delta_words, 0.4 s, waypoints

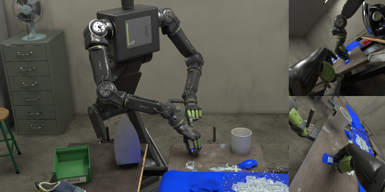R 167 928 1637, -1 100 -8, 95 -2 -31, 5, tips 15 37 124, 21 56 125, 4 56 125, -13 57 122, -28 59 109. L 178 880 1791, 0 74 -67, 0 67 74, 35, tips 15 -13 124, 15 -81 126, 6 -44 74, -10 -40 66, -22 -40 60. Camera 943, -2 37 93, 100 6 0

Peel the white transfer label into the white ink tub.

R left 3 down 5 away 34 tipleft 1 open 1t501500501i500502501m500499500l500500500 L right 0 open 1t500500500i500500500m500500500r500500500l500500500
